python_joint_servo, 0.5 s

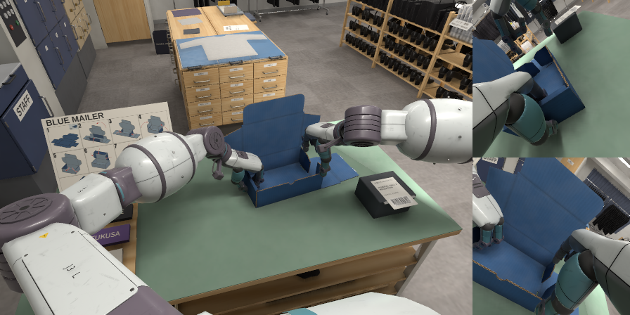R joints 91 47 -81 116 32 -72 68, 727 -116 944, 14 -3 -99, 98 11 13, 59, tips 21 3 154, 21 111 155, 9 55 93. L joints 93 42 -88 87 101 -46 -48, 752 92 846, 8 -2 -100, -16 99 -3, 4, tips 22 -49 150, 30 -72 152, 6 -73 153. Torso joints 481. Base. Camera 89 253 1535, 76 -14 -64, -21 -98 -3
right.servo_j([1.591, 0.823, -1.422, 2.025, 0.556, -1.260, 1.180])
right.gripper.move(0.059)
right.move_thumb(0.021, 0.003, 0.154)
right.move_index(0.021, 0.111, 0.155)
right.move_middle(0.009, 0.055, 0.093)
left.servo_j([1.632, 0.730, -1.540, 1.523, 1.767, -0.800, -0.835])
left.gripper.move(0.004)
left.move_thumb(0.022, -0.049, 0.150)
left.move_index(0.030, -0.072, 0.152)
left.move_middle(0.006, -0.073, 0.153)
torso.move(0.481)
base.move(0.000, 0.000, 0.000)

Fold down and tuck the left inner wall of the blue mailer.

right.servo_j([1.628, 0.811, -1.504, 2.112, 0.465, -1.142, 0.976])
right.gripper.move(0.045)
right.move_thumb(0.021, 0.014, 0.154)
right.move_index(0.022, 0.102, 0.155)
left.servo_j([1.625, 0.723, -1.544, 1.513, 1.765, -0.799, -0.840])
left.gripper.move(0.000)
left.move_thumb(0.024, -0.068, 0.142)
left.move_index(0.029, -0.062, 0.149)
left.move_middle(0.006, -0.068, 0.150)
